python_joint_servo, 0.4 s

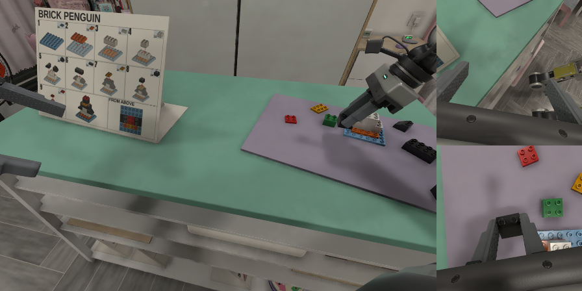R joints -27 75 47 97 -80 92 -48, 369 -483 79, 32 35 -88, 74 -68 0, 30. L joints 61 41 -32 104 -69 90 -41, 413 100 181, -8 -78 -62, -99 16 -7, 110. Torso joints 276. Base. Camera 117 -33 356, 68 -30 -67, -40 -92 0
right.servo_j([-0.479, 1.311, 0.827, 1.686, -1.393, 1.604, -0.836])
right.gripper.move(0.030)
left.servo_j([1.058, 0.723, -0.564, 1.822, -1.207, 1.572, -0.722])
left.gripper.move(0.110)
torso.move(0.276)
base.move(0.000, 0.000, 0.000)

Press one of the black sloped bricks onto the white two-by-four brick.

right.servo_j([-0.465, 1.334, 0.934, 1.415, -1.435, 1.728, -0.983])
right.gripper.move(0.000)
left.servo_j([1.062, 0.722, -0.564, 1.821, -1.206, 1.574, -0.719])
torso.move(0.275)
